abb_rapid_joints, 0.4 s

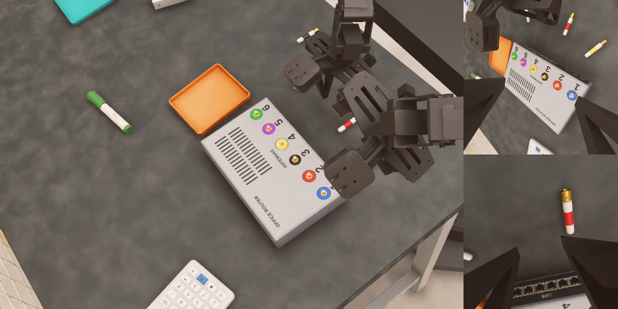R joints 53 30 90 -14 52 59, 389 -97 47, 26 2 -97, -4 100 1, 40. L joints 39 26 70 27 58 38, 455 45 209, 10 -59 -80, -11 80 -59, 66. Camera 708 358 916, -11 -48 -87, -83 53 -18
T_ROB_R: MoveAbsJ [53.1,29.7,89.8,-14.4,51.6,59.0], vmax, fine, tool0;
T_ROB_R: g_MoveTo 40.0;
T_ROB_L: MoveAbsJ [39.3,26.0,69.9,27.3,58.1,38.4], vmax, fine, tool0;
T_ROB_L: g_MoveTo 66.0;

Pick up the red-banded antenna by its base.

T_ROB_R: MoveAbsJ [58.7,32.1,85.9,-15.3,54.4,64.2], vmax, fine, tool0;
T_ROB_R: g_MoveTo 40.1;
